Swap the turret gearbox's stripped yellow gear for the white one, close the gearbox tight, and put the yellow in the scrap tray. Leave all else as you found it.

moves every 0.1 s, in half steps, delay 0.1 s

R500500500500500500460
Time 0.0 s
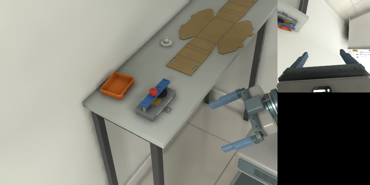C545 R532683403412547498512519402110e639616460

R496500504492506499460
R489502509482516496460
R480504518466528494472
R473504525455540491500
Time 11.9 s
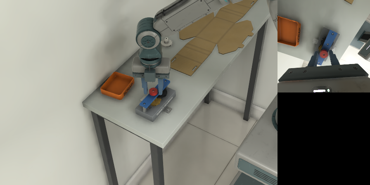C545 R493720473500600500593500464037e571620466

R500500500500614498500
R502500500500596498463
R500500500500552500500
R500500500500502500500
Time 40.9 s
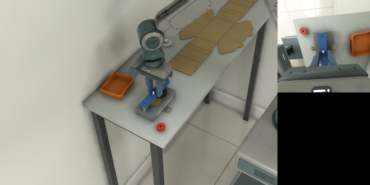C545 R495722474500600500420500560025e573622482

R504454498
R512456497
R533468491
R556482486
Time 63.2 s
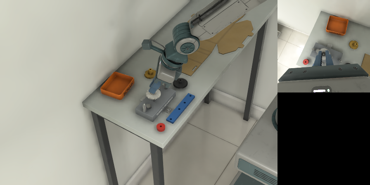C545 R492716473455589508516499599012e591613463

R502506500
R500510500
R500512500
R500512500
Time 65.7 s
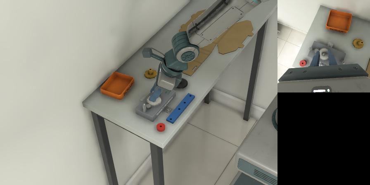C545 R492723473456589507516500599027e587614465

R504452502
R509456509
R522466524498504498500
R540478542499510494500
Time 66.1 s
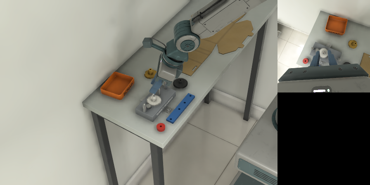C545 R495714475456589507517500599027e594613462

R558490560497518488500
R571502572496524485500
R574514576494528483500
R569526570496526483500
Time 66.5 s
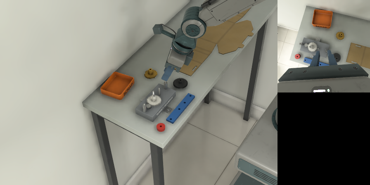C545 R508714488466593511532501595027e600612459

R553542554497520486500
R532548536499514492500
R516540518
R508528505500502498500
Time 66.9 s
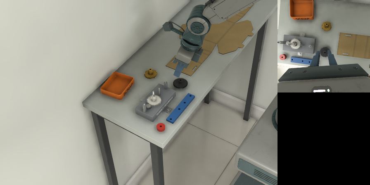C545 R516722496473596512542500591027e597612463

R502516500
R500508500
hold
hold
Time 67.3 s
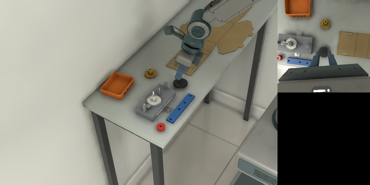C545 R516724496474596512542500591027e596612464

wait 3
R498516500
R498534500
R498538500
R500528500
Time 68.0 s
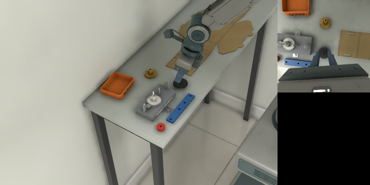C545 R516730496474596512542500591027e593613467

R500516500
R500510500
hold
hold
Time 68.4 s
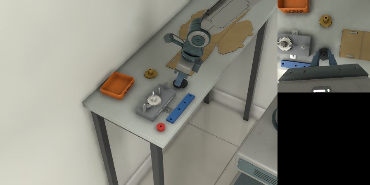C545 R516732496474596512542500591027e591614468

hold
R500500502500500500473
hold
hold
hold
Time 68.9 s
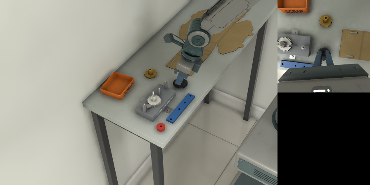C545 R516732496474596512542500591013e591614468

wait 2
R500480498
R498460498
R493434493500494500500
R485424486500486500500
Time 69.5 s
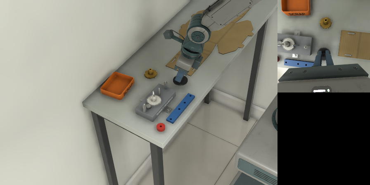C545 R515725496473596512541500591013e595613465

R471426473500480500500
R456440459498476500500
R439464445498474498500
R434484439500474500500
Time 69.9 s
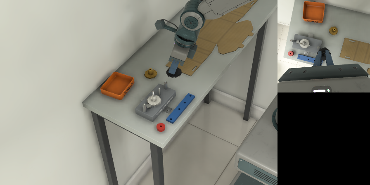C545 R507712488472596507526500597013e597612462

R441506446500482500500
R456516459500490502500
R476520477500494502500
R491516491
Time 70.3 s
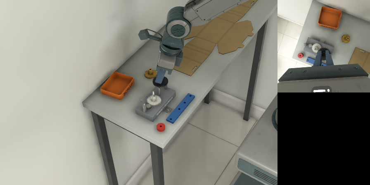C545 R497714480471596505516500599013e590614466

hold
hold
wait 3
R500504500
R500508500
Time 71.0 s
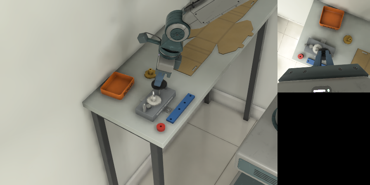C545 R497716479471596505516500599013e589614466

R500510500
R500510502
R500510500
R500512500
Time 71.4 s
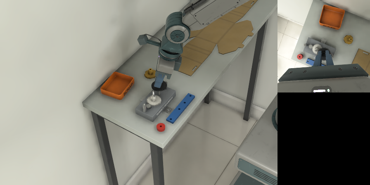C545 R497718480471596505516500599013e588614467

R500512500
R500512500
R500510500
R500510500
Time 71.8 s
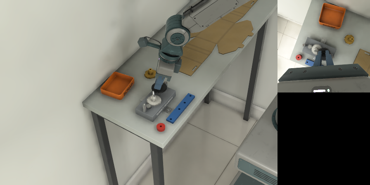C545 R497720479471596505516500599013e587615468

R500510500
R500512500
R500512500
R500510500
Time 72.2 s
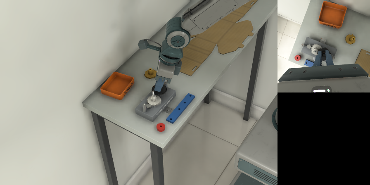C545 R497722479471596505516500599013e585615468

R500510500
R500510500
R500512500
R500512500
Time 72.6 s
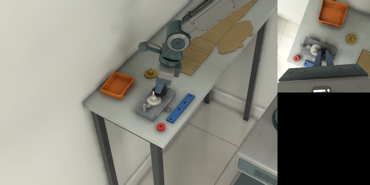C545 R497725480471596505516500599013e584615469

R500510500
hold
hold
R500502500500500498514
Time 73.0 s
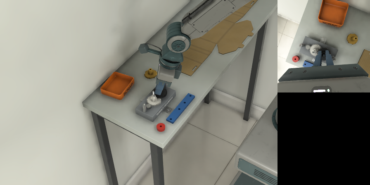C545 R497726479471596505516500599013e584616469

R500500500
hold
R500492500
R500476500
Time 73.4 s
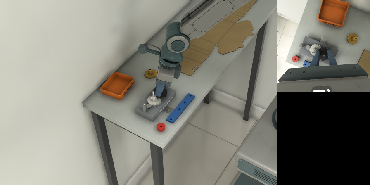C545 R497725479472596505516500599027e584616469

R502458500
R504448498
R509448495500496498513
R522462486505480494500
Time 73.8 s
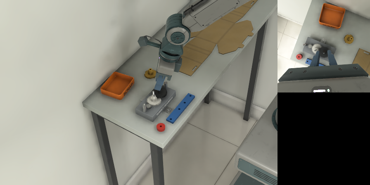C545 R498716479472596505515500599029e589614466

R539476476509460489500
R552494469512438481500
R556506466513422475500
R554524469511414473500
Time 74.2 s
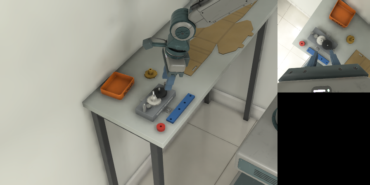C545 R507714473482598503475493597040e594613462

R547538473507412475500
R534550481505418476500
R521554488502432480500e458512540
R511550493499456488500
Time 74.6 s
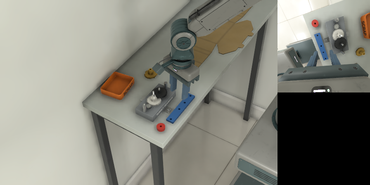C545 R515723469498600501426498567040e589614466

R504540498499478494500
R502524498
R500512498
hold
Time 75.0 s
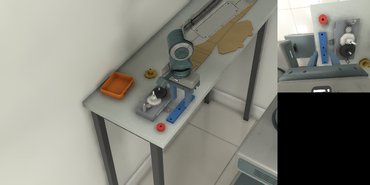C545 R515729468500600500420500560040e585615470

hold
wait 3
R500516500
R500532500
R498538500
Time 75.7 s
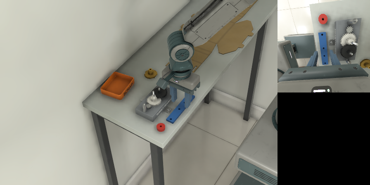C545 R515732468500600500420500560040e583616471

R498528500
R500516500
R500508500
hold
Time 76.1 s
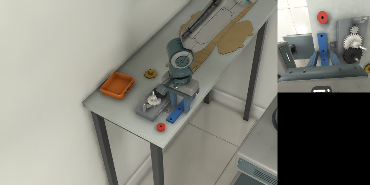C545 R515736468500600500420500560040e580617473

hold
R502500500500500500460
hold
hold
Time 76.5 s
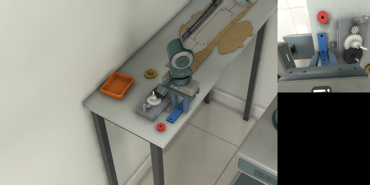C545 R515736468500600500420500560025e580617473

hold
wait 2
R500482500
R498460502
R494434501
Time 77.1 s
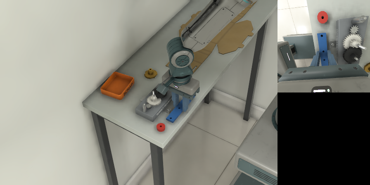C545 R515732468500600500420500560025e582616472

R487422505
R473418507
R457426511
R438450518
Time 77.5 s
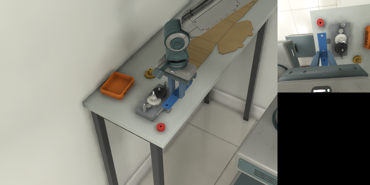C545 R510716470500600500420500560025e587615469

R427474522
R431498521500498500500
R444512516
R469516509
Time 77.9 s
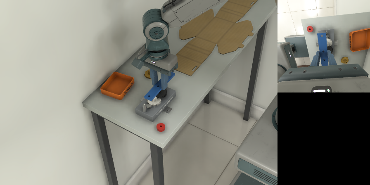C545 R497714474501600500420501559025e577619475

R485514504
R498508500
R500504500
hold
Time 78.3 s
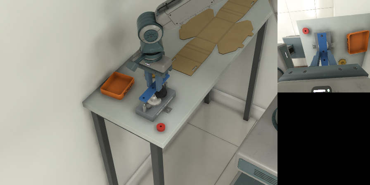C545 R495717474500600500420500559025e575620477

hold
R500502500
R500506500
R502510500
R502512500
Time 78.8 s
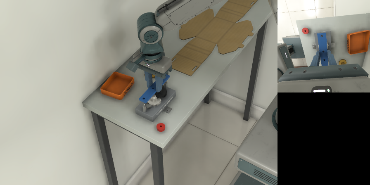C545 R495718475500600500420500559025e574620477

R500512500
R500512500
R500510500
R500510500
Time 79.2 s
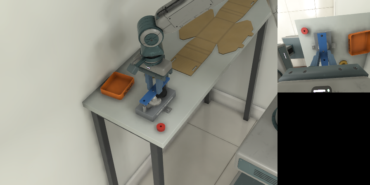C545 R495720474500600500420500559025e573621477

R500510500
R500512500
R500510500
R500512500
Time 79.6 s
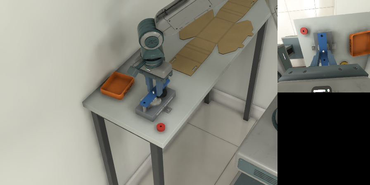C545 R495722474500600500420500559025e572621478

R500508500
hold
R500504500498500500500
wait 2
R500502500500500500515
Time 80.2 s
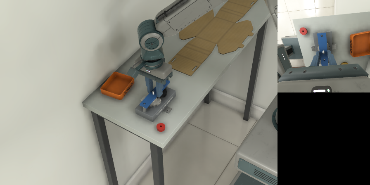C545 R495723474500600500420500559025e572622478

R500500500
hold
R500494502
R500478500
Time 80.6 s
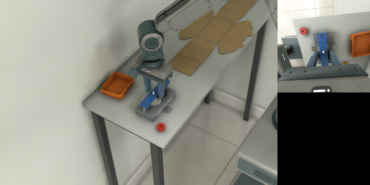C545 R495723474500600500420500559040e572622478

R500462498
R503456486500496500503
R505464472500488500500
R506476446500466500500
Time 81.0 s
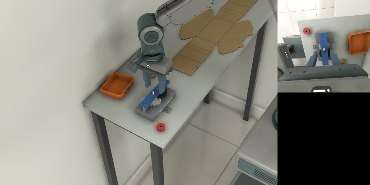C545 R495715472500600500418500557043e575620475

R510490427500444500500
R511508411498422500500
R512526409498414500500
R510546427500420500500
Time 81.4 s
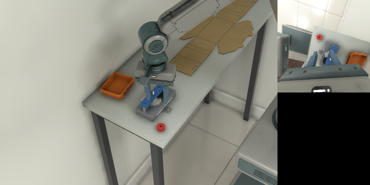C545 R497716455500600500401500511043e575619473

R507558449500436500500
R505556474500460500500
R501542490500482500500
R500524498
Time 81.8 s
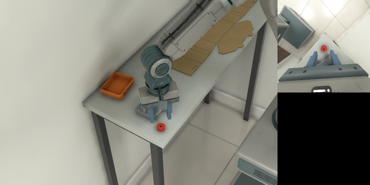C545 R498727448500600501402500478043e568622475

R500512500
hold
hold
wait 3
R500516500
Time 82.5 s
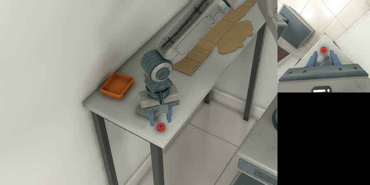C545 R498728448500600501402500479043e568623475

R500532500498500500500
R500536500
R500528500
R502518500
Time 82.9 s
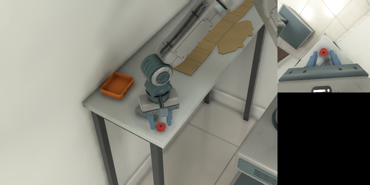C545 R498734448501600500402500479043e564625476

hold
R500502500
hold
R500500500500500500460
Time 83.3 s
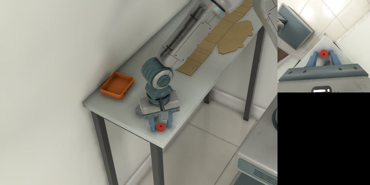C545 R498736448500600500402500479043e564625476

R500500502500500500460
R500500500500500500460
R500500500
hold
